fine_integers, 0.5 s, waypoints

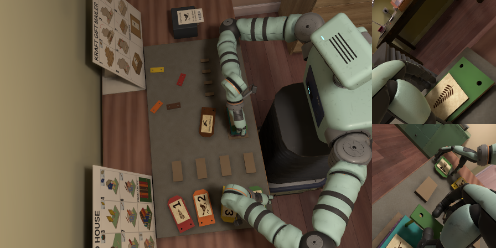R 363 26 78, -6 2 -100, 0 100 2, 11, tips 14 23 91, 15 55 92, 5 37 54. L 339 310 29, -2 -1 -100, 100 4 -2, 70, tips 13 2 104, 17 -81 105, 3 -81 105. Base. Camera 561 431 1248, 1 -36 -93, -99 11 -5
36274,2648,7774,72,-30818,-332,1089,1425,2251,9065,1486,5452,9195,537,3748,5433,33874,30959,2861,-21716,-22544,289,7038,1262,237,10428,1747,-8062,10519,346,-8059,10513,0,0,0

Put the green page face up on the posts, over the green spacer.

36223,2669,7208,71,-30822,-328,0,1411,2556,8903,1557,4963,9007,538,3750,5424,33828,30981,2651,-21727,-22550,273,7038,1273,300,10430,1743,-8082,10516,353,-8010,10507,7,12,3
